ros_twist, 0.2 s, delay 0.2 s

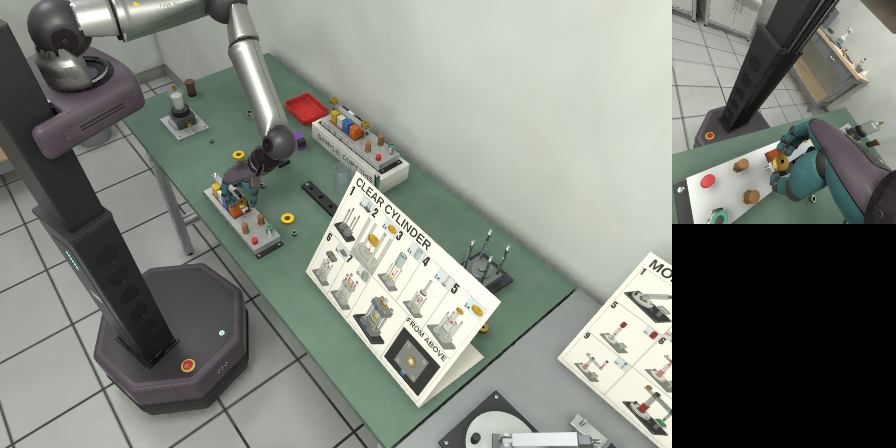R 199 -292 88, -1 1 -100, -40 92 2, 35, tips 14 22 124, 24 72 126, 6 72 125, -10 40 66, -21 39 59. Base. Camera -353 -1029 1009, 52 40 -75, 61 -79 0

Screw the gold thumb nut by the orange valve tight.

twist: {linear: {x: 0.005, y: 0.003, z: -0.002}, angular: {x: -0.02, y: 0.01, z: 2.07}}
gripper: {position: 0.035}
thumb: {thumb_x: 0.000, thumb_y: 0.000, thumb_z: 0.000}
index: {index_x: 0.000, index_y: 0.000, index_z: 0.000}
middle: {middle_x: 0.000, middle_y: 0.000, middle_z: 0.000}
ring: {ring_x: 0.000, ring_y: 0.000, ring_z: 0.000}
little: {little_x: 0.000, little_y: 0.000, little_z: 0.000}
cmd_vel: {linear: {x: 0.000, y: 0.000}, angular: {z: 0.00}}
